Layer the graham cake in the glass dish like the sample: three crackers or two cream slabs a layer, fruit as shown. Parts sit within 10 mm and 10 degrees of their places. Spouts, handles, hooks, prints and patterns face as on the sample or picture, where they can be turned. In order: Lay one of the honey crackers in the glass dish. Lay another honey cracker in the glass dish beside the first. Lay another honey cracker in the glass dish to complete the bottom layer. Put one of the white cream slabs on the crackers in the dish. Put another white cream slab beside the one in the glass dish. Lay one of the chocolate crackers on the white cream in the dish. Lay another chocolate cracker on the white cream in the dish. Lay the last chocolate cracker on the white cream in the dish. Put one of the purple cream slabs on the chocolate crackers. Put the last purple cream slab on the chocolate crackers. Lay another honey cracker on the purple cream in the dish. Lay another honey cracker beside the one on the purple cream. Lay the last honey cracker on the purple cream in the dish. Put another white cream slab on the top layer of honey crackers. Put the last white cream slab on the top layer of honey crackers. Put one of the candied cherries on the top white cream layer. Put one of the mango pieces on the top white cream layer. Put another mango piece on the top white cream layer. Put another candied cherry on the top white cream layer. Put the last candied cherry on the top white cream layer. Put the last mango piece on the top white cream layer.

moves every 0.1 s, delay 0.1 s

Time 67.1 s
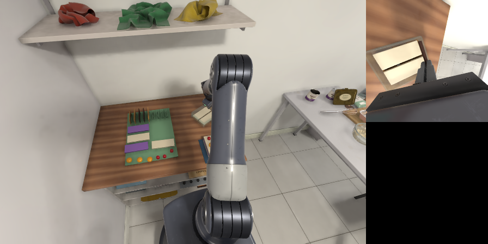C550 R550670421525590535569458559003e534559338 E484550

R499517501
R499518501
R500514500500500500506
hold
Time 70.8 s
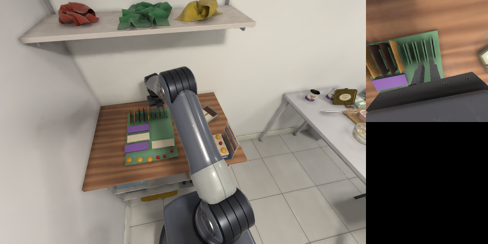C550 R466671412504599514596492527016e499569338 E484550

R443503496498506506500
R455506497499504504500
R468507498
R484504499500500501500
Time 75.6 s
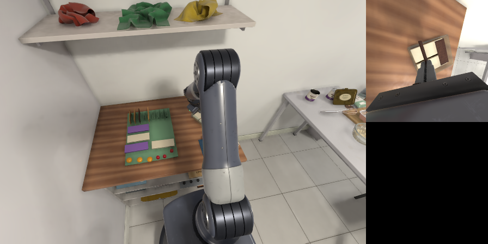C550 R531669409525590535570458558003e524553332 E484550

hold
hold
hold
hold
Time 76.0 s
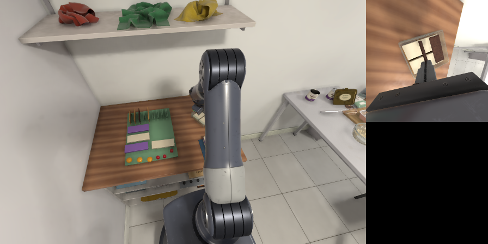C550 R535669409526590535569457558003e526553332 E484550

R506504505
R512509511
R515513513
R513513511
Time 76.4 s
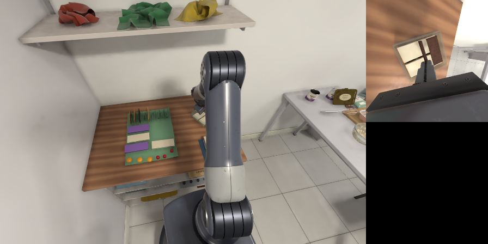C550 R539673413526590535569458558003e528557336 E484550

R509512507
R505510503500500500506
R502506500
R500501500500500500507
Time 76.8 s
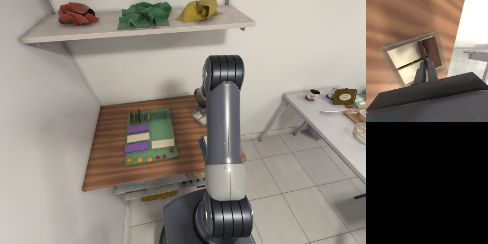C550 R542678415526590535569458558008e529560339 E484550

R498500498
R497501496
R497502496
R497503496
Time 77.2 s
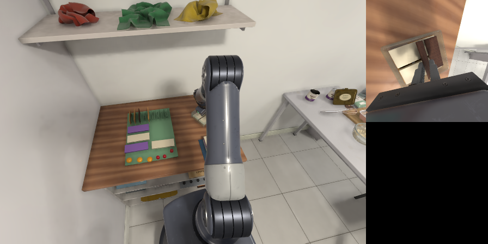C550 R541678415526590535569458558015e529560339 E484550

R496507496
R496510496
R497507496
R497501496
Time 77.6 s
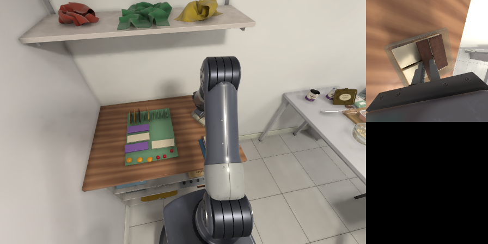C550 R539682413526590535569458558015e528562340 E484550

R494499494
R492499492
R494499494
hold
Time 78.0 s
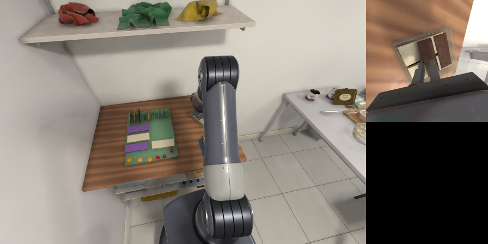C550 R536682411526590535569458558015e526561339 E484550

hold
hold
R500486499
R495473499500500501500
R476475499500503504500
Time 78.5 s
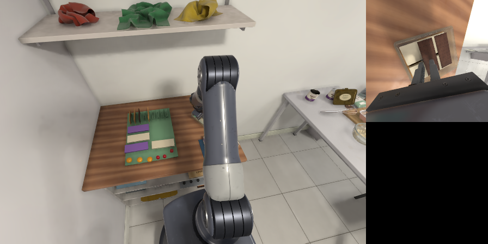C550 R536680411526590535569458558015e526560338 E484550

R456486498499507506500
R443493499498509508500
R438497498497509509500
R436498498497509509500
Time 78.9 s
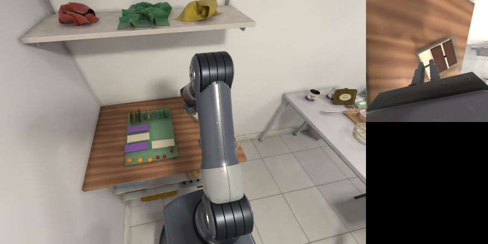C550 R520672410521593531577464552015e519556334 E484550

R436498498497510509500
R436498499497510509500
R437498499498509509500
R437497498498509509500
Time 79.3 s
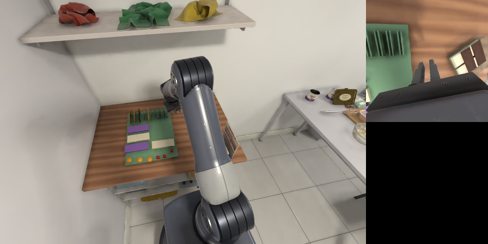C550 R491672410513596524588477541015e507561335 E484550

R437497498498509509500
R436498499497509510500
R436498499497509509500
R438500499498508508500
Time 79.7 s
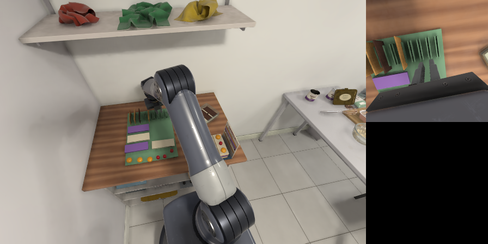C550 R463671410504598520595491529015e496567335 E484550

R442503499499506506500
R456506499500504504500
R468507499
R484504499500500501500
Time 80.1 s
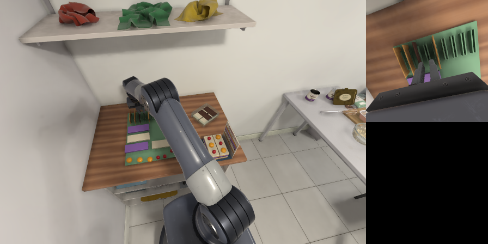C550 R437673409497598517598499519015e484581336 E484550

hold
hold
R502499500
hold
